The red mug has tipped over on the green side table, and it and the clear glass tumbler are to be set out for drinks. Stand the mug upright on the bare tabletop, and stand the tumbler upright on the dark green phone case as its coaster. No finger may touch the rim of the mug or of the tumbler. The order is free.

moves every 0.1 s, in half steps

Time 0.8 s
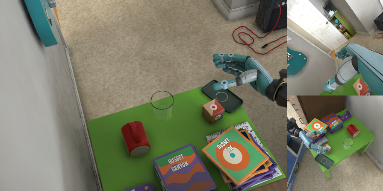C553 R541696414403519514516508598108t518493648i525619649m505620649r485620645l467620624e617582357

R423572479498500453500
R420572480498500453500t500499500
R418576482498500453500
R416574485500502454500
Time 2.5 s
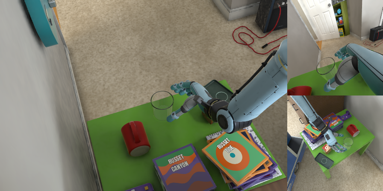C553 R507730412425565514519500598110t518492648i525619649m505620649r485620645l467620624e588596352

R452542512
R459534510
R467526506
R480516504
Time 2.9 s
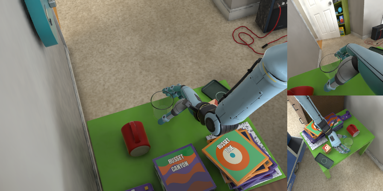C553 R500736413425565514519500598110t518492648i525619649m505620649r485620645l467620624e582604354

hold
hold
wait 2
Rt500503500i500497500m500497500r500497500l500499500
Rt500505500i500495500m500495500r500495500l500498501
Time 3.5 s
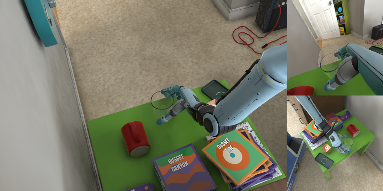C553 R499736414425565514519500598106t518494648i525617649m505618649r485619645l467619624e582605354

Rm500495500r500495500l500499500
Rt500504500i500496500m500495500r500495500l500501500
Rt500504500i500496500m500495500r500495500
Rt500504500i500496500m500495500r500495500
